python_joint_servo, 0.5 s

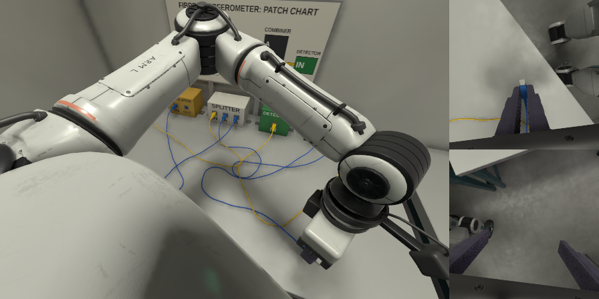R joints 30 122 -23 100 119 -96 -3, 283 -543 233, 0 0 -100, 0 -100 0, 128. L joints 102 19 -102 117 97 -75 3, 329 14 48, 0 -5 -100, -100 7 0, 11. Torso joints 362. Base. Head 45 45. Camera 128 57 454, 50 50 -71, 71 -71 0
right.servo_j([0.525, 2.130, -0.396, 1.742, 2.077, -1.670, -0.057])
right.gripper.move(0.128)
left.servo_j([1.788, 0.327, -1.776, 2.049, 1.688, -1.304, 0.051])
left.gripper.move(0.011)
torso.move(0.362)
base.move(0.000, 0.000, 0.000)
head.move(0.787, 0.787)

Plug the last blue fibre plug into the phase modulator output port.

right.servo_j([0.529, 2.129, -0.402, 1.746, 2.075, -1.666, -0.056])
left.servo_j([1.860, 0.809, -1.847, 2.231, 1.681, -1.349, 0.243])
left.gripper.move(0.000)
torso.move(0.364)
